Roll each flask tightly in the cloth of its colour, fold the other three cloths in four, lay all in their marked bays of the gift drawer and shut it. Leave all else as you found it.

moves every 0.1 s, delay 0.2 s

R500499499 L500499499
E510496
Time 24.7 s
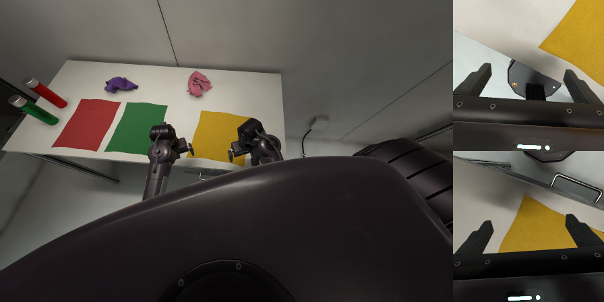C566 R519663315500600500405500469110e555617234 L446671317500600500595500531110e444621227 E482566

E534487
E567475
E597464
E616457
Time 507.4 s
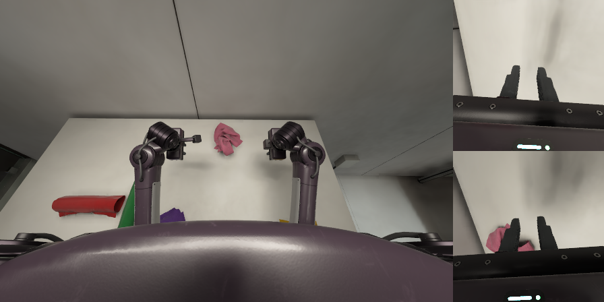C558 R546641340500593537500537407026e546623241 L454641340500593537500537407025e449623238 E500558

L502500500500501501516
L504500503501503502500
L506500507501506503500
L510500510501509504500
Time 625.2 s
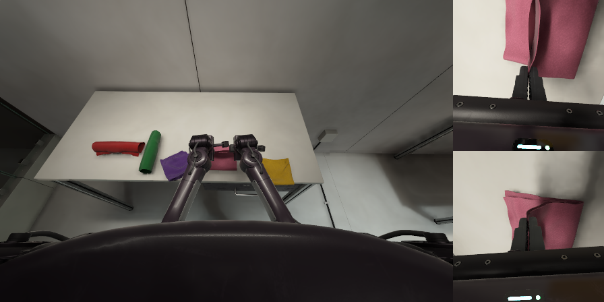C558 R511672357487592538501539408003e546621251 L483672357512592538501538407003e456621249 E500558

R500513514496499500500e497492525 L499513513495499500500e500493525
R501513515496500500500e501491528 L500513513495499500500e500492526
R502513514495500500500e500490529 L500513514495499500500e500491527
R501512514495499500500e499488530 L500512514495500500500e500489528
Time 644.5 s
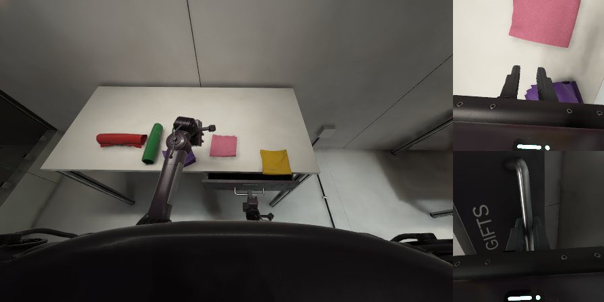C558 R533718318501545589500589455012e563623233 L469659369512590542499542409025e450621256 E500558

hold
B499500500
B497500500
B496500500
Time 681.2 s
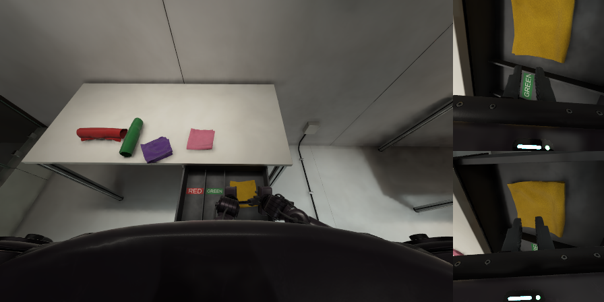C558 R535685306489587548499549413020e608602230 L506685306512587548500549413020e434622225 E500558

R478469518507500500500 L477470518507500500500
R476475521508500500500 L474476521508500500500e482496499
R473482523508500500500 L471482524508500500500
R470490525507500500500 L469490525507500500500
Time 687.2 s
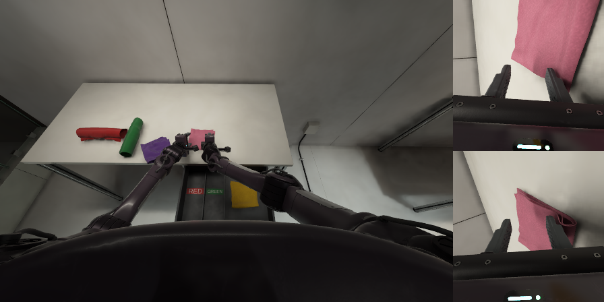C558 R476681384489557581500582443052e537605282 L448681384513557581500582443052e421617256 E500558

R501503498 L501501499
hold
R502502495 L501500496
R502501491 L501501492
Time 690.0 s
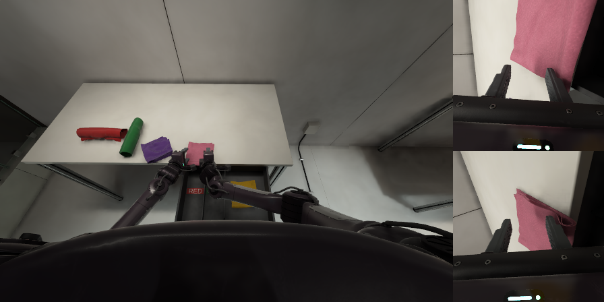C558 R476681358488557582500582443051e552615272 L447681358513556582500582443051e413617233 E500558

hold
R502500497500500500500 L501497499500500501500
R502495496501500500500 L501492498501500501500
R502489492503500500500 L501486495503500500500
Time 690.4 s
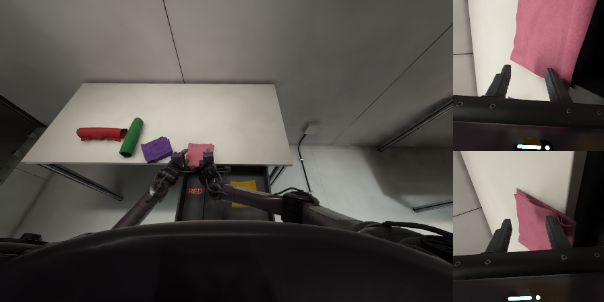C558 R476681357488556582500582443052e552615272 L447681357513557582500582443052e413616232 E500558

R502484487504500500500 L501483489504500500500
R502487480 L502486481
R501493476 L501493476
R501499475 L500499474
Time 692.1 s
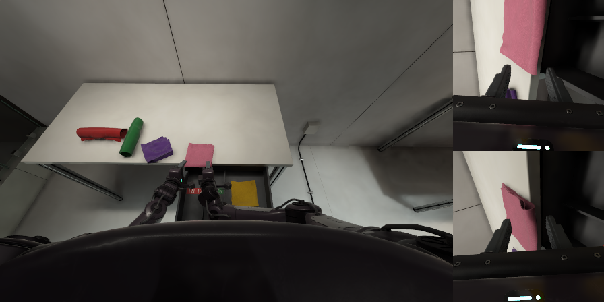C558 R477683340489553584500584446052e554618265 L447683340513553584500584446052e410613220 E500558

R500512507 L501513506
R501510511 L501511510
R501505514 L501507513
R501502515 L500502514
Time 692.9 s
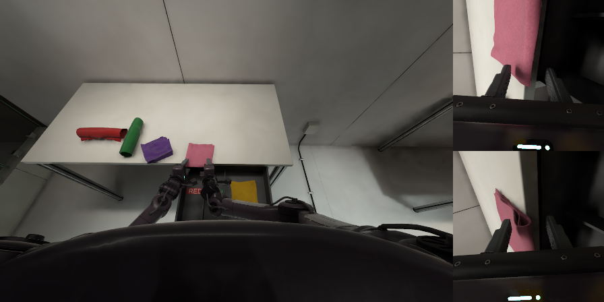C558 R476690348488552584500585447052e549617266 L448690348513552584500585447052e415617228 E500558

hold
R501499499
R501499499500500500493 L500499499500500501493
hold
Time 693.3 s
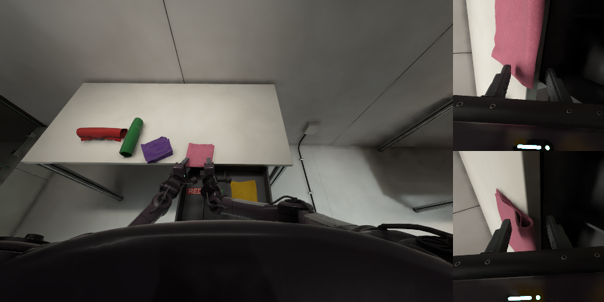C558 R476690349487552584500585447052e549617267 L448690349513553584500585447052e415617228 E500558

R501498498 L501499498
R501498497500501500493 L501498496
R501498496500501500493 L501497496500500500493
R501497495500500500493 L500497496
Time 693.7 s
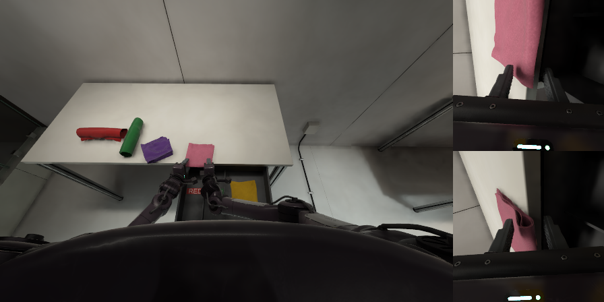C558 R476690348488553584500585447041e549617266 L448690348512553584499585447045e414617227 E500558

R501497496500500500493 L500498496500500500493
R501498497500500500493 L501498497
R501498497500500500493 L501498498501500500493
R501499498501500500493
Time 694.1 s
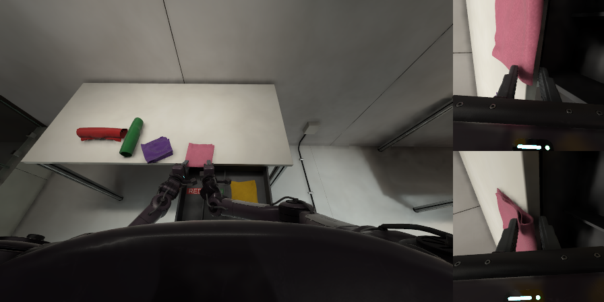C558 R476689347488553584500585447027e550617266 L448689347512553584499585447031e414616227 E500558

R501499499501500500493 L501499498500500500493
R500499499500500500493
L500499499500500500493
R501499499500500500495
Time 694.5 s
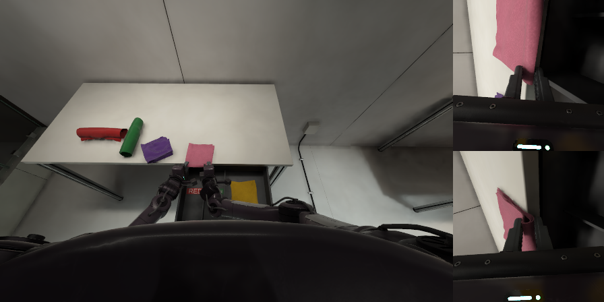C558 R476689347488552584500585447015e550617266 L448689347512552584499585447017e414616226 E500558

L501499499500500500497
hold
L501502498500500501497
R501500500500500500495
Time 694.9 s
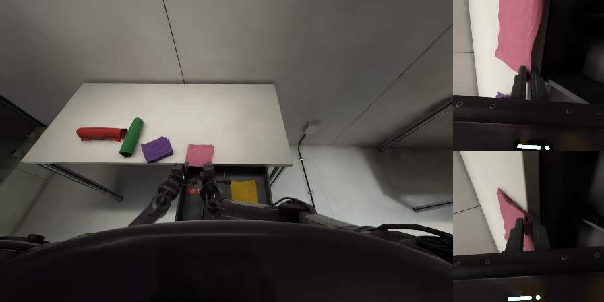C558 R476689347488552584500585447013e549617266 L447688347513552584500585448006e413616226 E500558

L501503498499500500500
hold
hold
R501497499 L501501497498500500504
R501494498 L501498496
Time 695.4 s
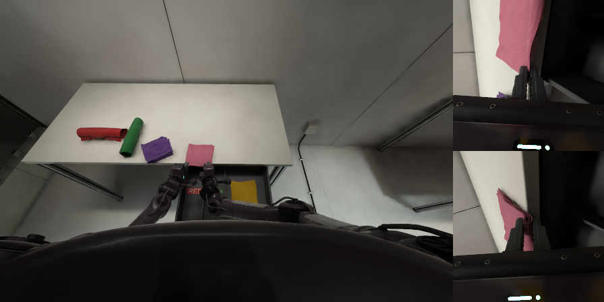C558 R476689347488552584500585447013e549617267 L447688347512551585500586448004e414616227 E500558

R501489497 L501492495
R501484495e511498505 L501486494499500500500
R501479493 L502480492499500500500
R501475492499500501500 L503476491499500500500
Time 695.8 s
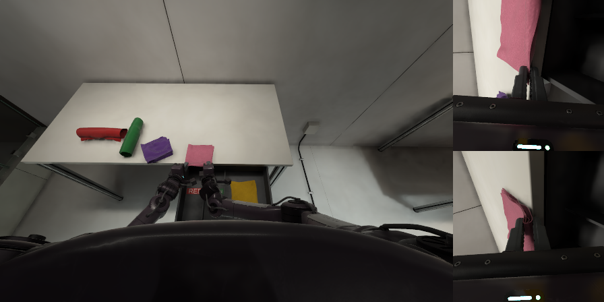C558 R476684346488553584500585447013e553617267 L447685345512553584500584446005e412615224 E500558

R503473491 L503474491499500500500
R506473492499500500500 L505474492499500500500
R508474492 L508474492499500500500
R509475491499500500500 L510474491499500500500
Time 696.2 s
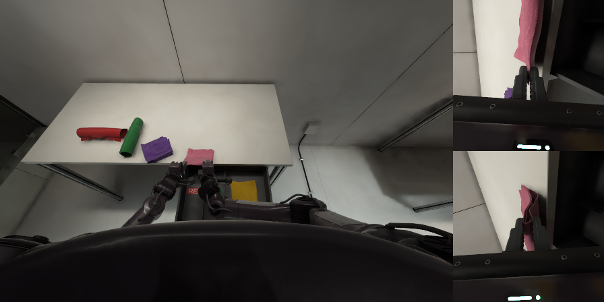C558 R477673342488554583500584446013e560616269 L449674342512555583500583445005e407611220 E500558

R511476490 L511475490499500500500e499497491
R514477489499500500500 L514478489499500500500
R518481489 L518481489499500500500
R521485489499501500500e520494504 L521484489499500500500
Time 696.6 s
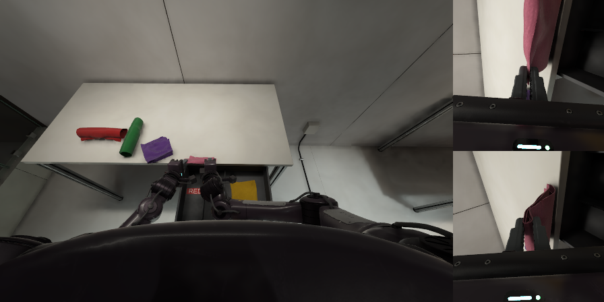C558 R482662338487556582500583444013e568615270 L453663338512557582500582443005e406609215 E500558

R524487490 L524487489
R525489490 L526489490499500500500
R526491491499500500500 L526491491
R527492491 L527492491
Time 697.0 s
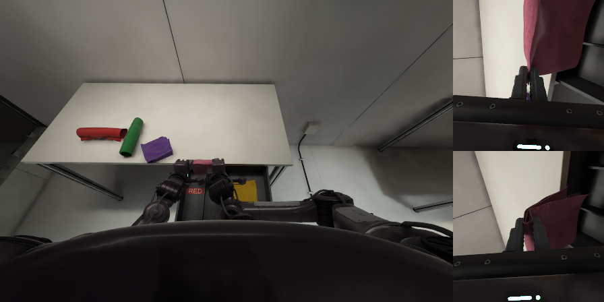C558 R492656334488557582500582443013e577612271 L463657333513558581500581442005e410611213 E500558

R527493492 L528492492500500500500
R527494493499500500500 L527493493499500500500
R527496495 L527496495
R527497496 L528497496
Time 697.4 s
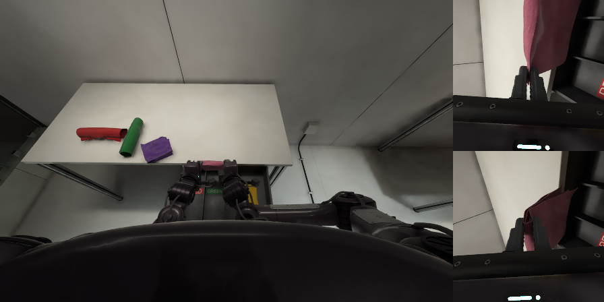C558 R504654330488558581500581442013e589609268 L475654330513559580500581441005e417615214 E500558

R528498497499500500500 L529498497499500500500
R528499498e527483493 L528499498
R528500499e526481493 L528500499499500500500
R527500499499500500500 L528500499499500500500
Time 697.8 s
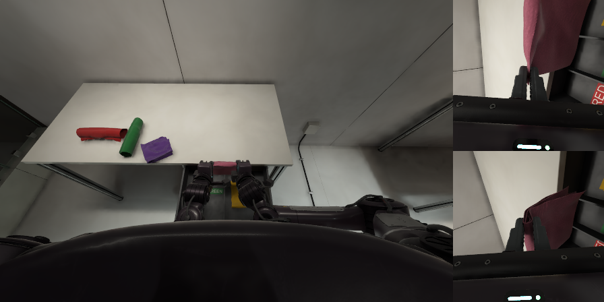C558 R516653329488559580500580440013e601602264 L487654329513560579500580440004e427619216 E500558

R527501499 L527501499499500500500
R527502499499500500500 L527502499499500500500
R526502499499500500500 L527502499499500500500
R525502498499500500500 L525502499499500500500
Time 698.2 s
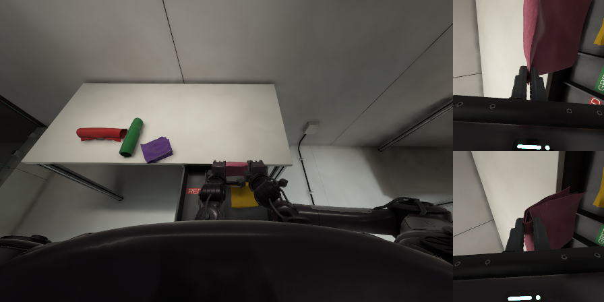C558 R528654330488560579500580439013e611594259 L500655329512561578500579439004e438621220 E500558

R521502499 L520503499
R516503499499500500500 L516503499
R510502499 L510502499
R505501499 L506500499
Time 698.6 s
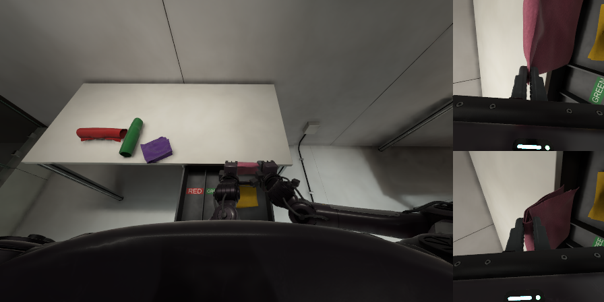C558 R538655329488561578499579438013e617587255 L509656329512562578499578438004e445622223 E500558

R502500499 L502500499499500500500
hold
hold
hold
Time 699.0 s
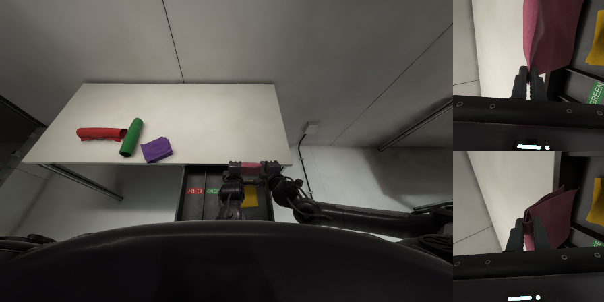C558 R540656329488561578499578438013e619585254 L511657329512563577499578437004e447622224 E500558

hold
hold
R497499498 L497499498
hold
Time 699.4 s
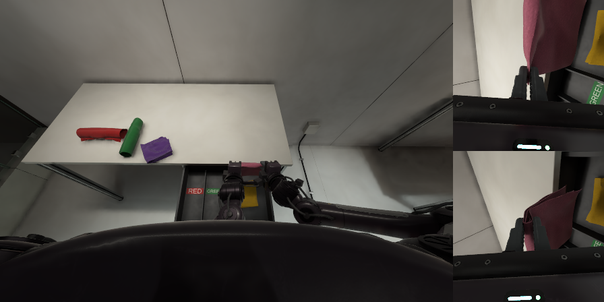C558 R540656330488561578499578438013e619585254 L511656329512562577499578437004e447622224 E500558

hold
hold
hold
hold
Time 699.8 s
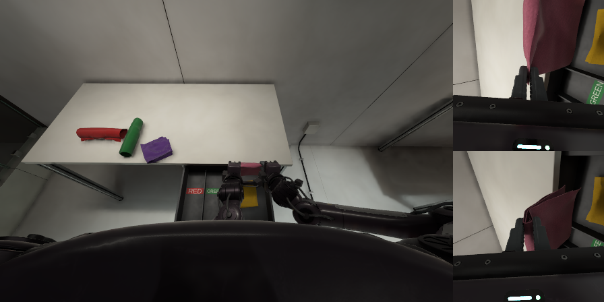C558 R539656329488561578499578438013e618586255 L511656329512562577499578437004e447622223 E500558

R499501499 L499501500
R499503500 L499503500
R498507500 L499506500
R498510500 L499510501
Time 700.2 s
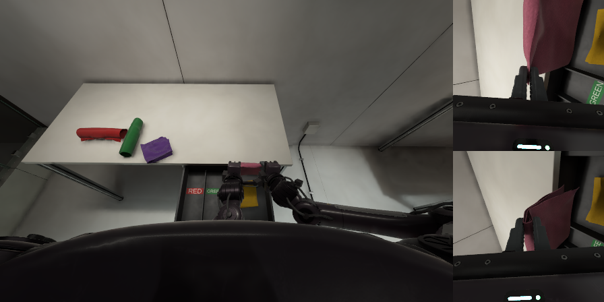C558 R540656330488561578499578438013e618586255 L511657329512563577499578437004e447622224 E500558

R499514501 L499513502
R499516502 L499515502500500499500
R499518502 L499517502
R499518502499500500500 L499518503
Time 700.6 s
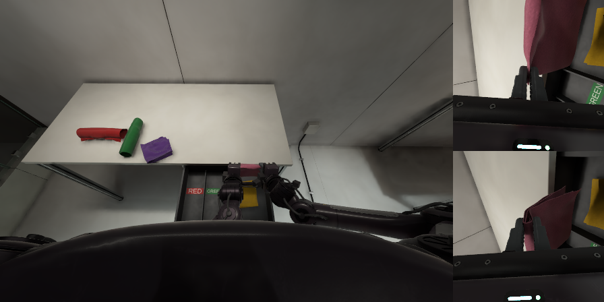C558 R539663331488561578499579438013e616589255 L511663330512562577500578437004e447622224 E500558

R499518503 L499518503
R499518503499500500500e494505506 L499517503
R499519503498499499500 L499518503499500500500
R499518504 L499518504498500500500
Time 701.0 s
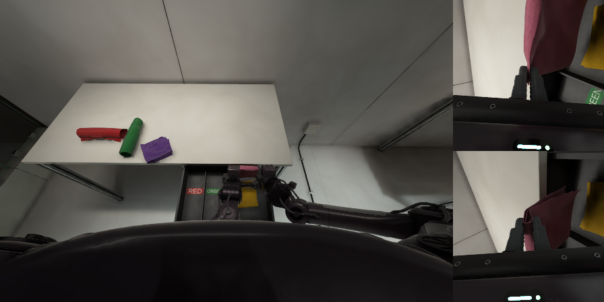C558 R539671332488562577499578437013e613592257 L511671332512562577500578437004e447622226 E500558

R499518504498500500500 L499518504498500499500
R499518504 L499518504498500499500
R499518503498500500500 L498518503498500500500
R499518501498500500500 L499518501498500500500
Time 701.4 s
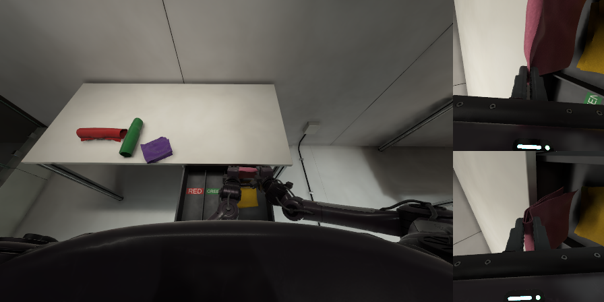C558 R539680334488564575500576435013e610595258 L511680335513565575500576435004e448623229 E500558

R500517497 L500518496
R500516492499500500500 L499516492
R499514486 L499514487499500500500
R499511483499500500500 L499512483498500500500
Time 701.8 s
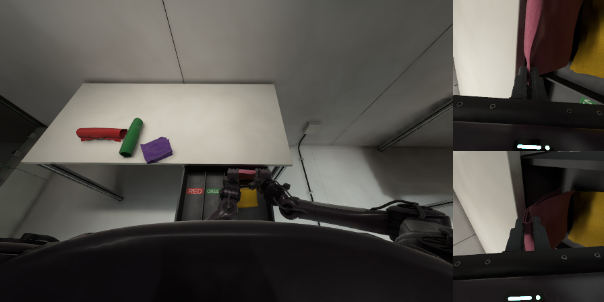C558 R539688334488566574500574433013e607598258 L511688334513566574500575434004e450623230 E500558

R499509482498500499500 L499509481e501499490
R499508481 L499508481498500500500e501499489
R499509481498500500500 L499509482497500500500
R499510483497500500500 L499510483497500500500
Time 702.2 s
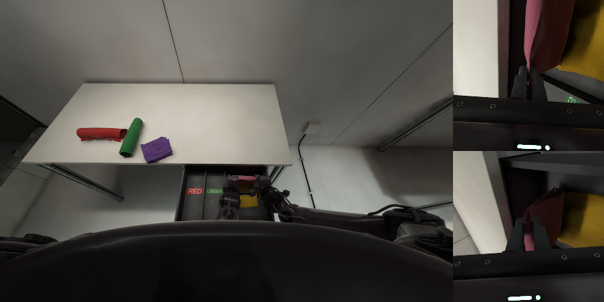C558 R539693326488568572500573432013e607600256 L511693326512568572500573431004e450622226 E500558

R499513484496500500500 L499513483496500500500
R499514484495500500500 L499514484495500500500
R499515485494500500500 L499515486495500500500
R499516486494500500500e498501502 L499516486494500500500
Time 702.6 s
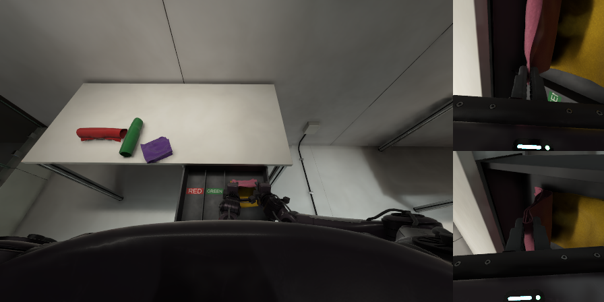C558 R539698319488572568500569427013e606601254 L511698319512572568500569427004e450622223 E500558

R500516486494500500500 L499516486494500500500
R500515486494500500500 L499516486494500500500
R499516485493500500500 L499516485493500499500
R499516485493500500500 L500516485492500499500
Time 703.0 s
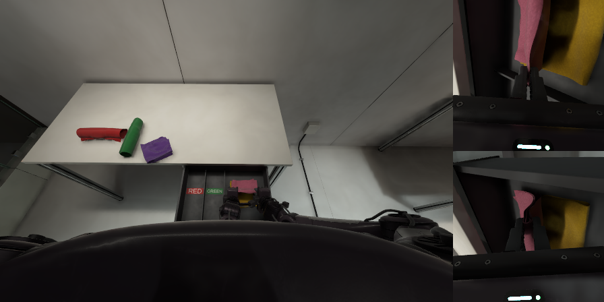C558 R539706313488578561500562421013e605602254 L511706313512578562500562422004e451622223 E500558

R499515485492500500500 L500515485492500500500
R499514486491500499500 L499514486492500500500
R499512488492500499500 L499513488492500500500
R500509490494500500500 L499510490494501500500
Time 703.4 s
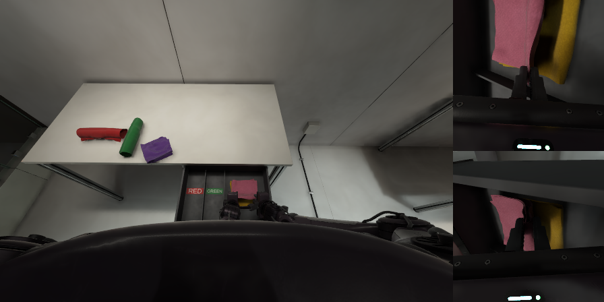C558 R539713307488585551500552414013e604603254 L511713307512585552500552415004e452621223 E500558

R500506493496500500500 L499506493496500500500
R499504495498500500500 L499504495497500500500
R499501497499500500500
hold
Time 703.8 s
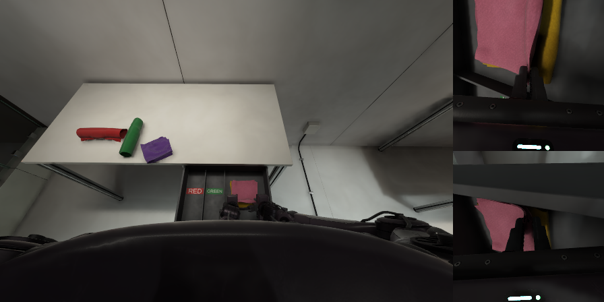C558 R539717304488588546500546411013e604604253 L511717304512588545500546411004e453621223 E500558

R499499500
hold
hold
R499499499500500500514 L499499499500500500515
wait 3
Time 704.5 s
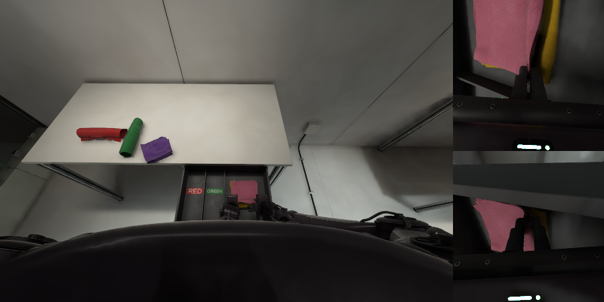C558 R539717304488588545500546411013e604604253 L511717304512588545500546411004e453621223 E500558

hold
hold
hold
hold
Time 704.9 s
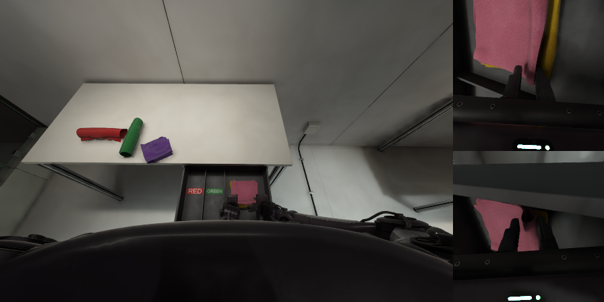C558 R539717304488588545500546411027e604604253 L511717304512588545500545411019e453621223 E500558

R499498498 L499498498
R499496496499500500500 L500496496499500500500
R499493494497500500500 L500493494497500500500
R500492494497500500500 L499492494497500500500
R500493495497500500500 L499493495498500500500
R499495496 L499495496498500500500
